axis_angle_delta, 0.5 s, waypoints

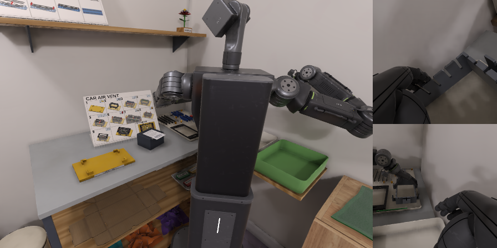R 324 -269 325, -11 51 -85, 98 18 -2, 81, tips 13 -10 103, 18 89 104, 3 90 105, -11 90 102, -24 88 86. L 612 53 83, 0 0 -100, -70 71 0, 81, tips 12 20 98, 18 -98 99, 3 -99 100, -11 -99 97, -23 -92 83. Base. Camera -677 96 578, 91 7 -40, 9 -99 4

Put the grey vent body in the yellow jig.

right position: 0.0 0.0 0.0; thumb: 0.0 0.0 0.0; index: 0.0 0.0 0.0; ring: 0.0 0.0 0.0; little: 0.0 0.0 0.0
left position: -4.5 6.2 4.5; rotation: -0.01 -0.09 1.00 12.0; thumb: 0.0 -2.5 0.7; index: -0.1 1.6 0.5; middle: 0.0 0.7 0.2; ring: 0.0 0.5 0.2; little: 0.0 0.0 0.0
base: 0.0 0.0 0.0
